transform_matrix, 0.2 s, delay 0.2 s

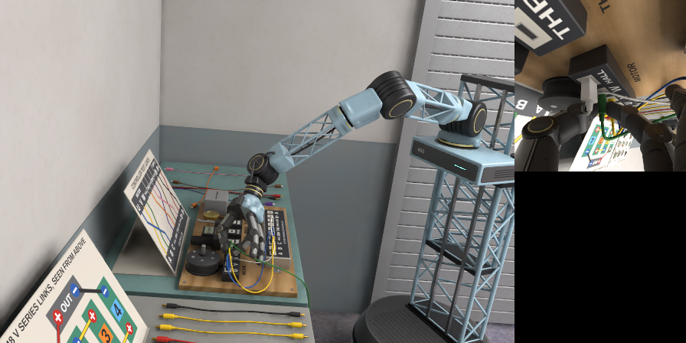R 1015 119 899, 53 44 -73, -60 80 4, 6, tips 0 -14 175, 30 94 176, 0 16 178, -30 94 176. Base. Camera 1528 1372 1612, -40 -86 -32, -92 39 8
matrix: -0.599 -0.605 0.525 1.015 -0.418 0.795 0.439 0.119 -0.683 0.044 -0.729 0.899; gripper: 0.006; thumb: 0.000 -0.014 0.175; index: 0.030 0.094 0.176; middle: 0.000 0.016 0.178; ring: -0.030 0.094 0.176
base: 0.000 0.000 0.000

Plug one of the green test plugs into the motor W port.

matrix: -0.601 -0.603 0.524 1.014 -0.417 0.796 0.438 0.118 -0.681 0.045 -0.731 0.883; gripper: 0.000; thumb: 0.000 0.009 0.164; index: 0.030 0.095 0.176; middle: 0.000 -0.020 0.159
